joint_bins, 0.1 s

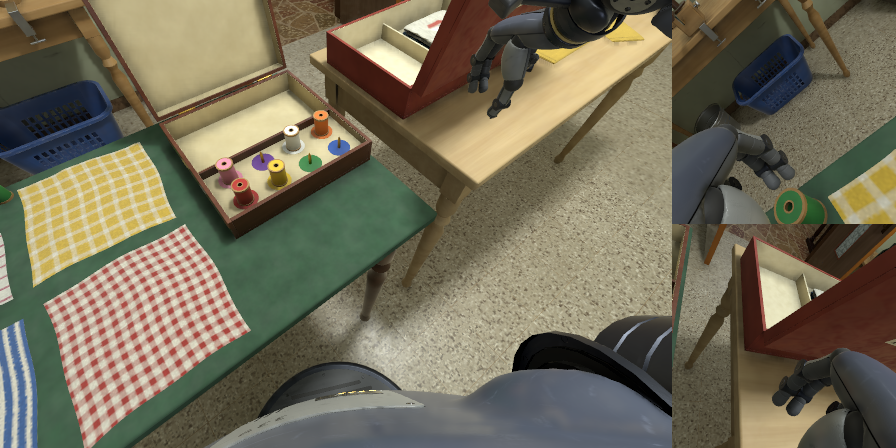R joints 108 78 -89 126 -105 81 -126, 470 -320 1013, 0 0 -100, 100 -9 0, 44, tips 15 17 124, 24 76 125, 6 76 125, -10 40 66, -22 39 60. L joints 94 67 -108 68 77 -44 34, 624 564 850, 0 0 -100, -92 -39 0, 49, tips 15 -15 124, 24 -79 125, 6 -79 125, -10 -40 66, -21 -39 60. Torso joints 606. Base. Head -12 58. Camera 118 -14 1303, 52 -11 -85, -21 -98 0

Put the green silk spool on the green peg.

128 128 128 128 128 128 128 116 128 128 128 128 128 128 128 128 128 128 128 128 128 128 128 126 127 128 127 128 129 128 129 128 128 128 128 128 128 128 128 128 128 128 128 128 128 128 128 128 128 128 128 128
